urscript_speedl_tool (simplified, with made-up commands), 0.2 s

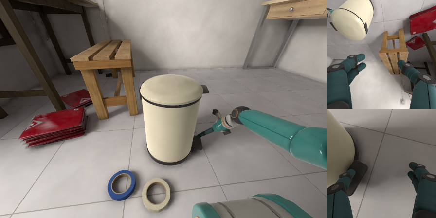R 250 484 486, -23 85 47, 90 -1 44, 122, tips 0 -70 146, 12 69 147, -12 69 147. L -260 -117 321, 13 78 61, -99 8 10, 72, tips 0 45 146, 12 -44 147, -12 -44 147. Camera 560, 0 56 83, 100 0 0

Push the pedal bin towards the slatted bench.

right: speedl(in_tool([0.013, -0.041, 0.006, -0.02, 0.00, 0.04]), a=5)
right: rq_move(8)
right: set_thumb([0.000, 0.000, 0.000])
right: set_index([0.000, 0.000, 0.000])
right: set_middle([0.000, 0.000, 0.000])
left: speedl(in_tool([0.000, 0.000, 0.000, 0.00, 0.00, 0.00]), a=5)
left: rq_move(108)
left: set_thumb([0.000, 0.000, 0.000])
left: set_index([0.000, 0.000, 0.000])
left: set_middle([0.000, 0.000, 0.000])
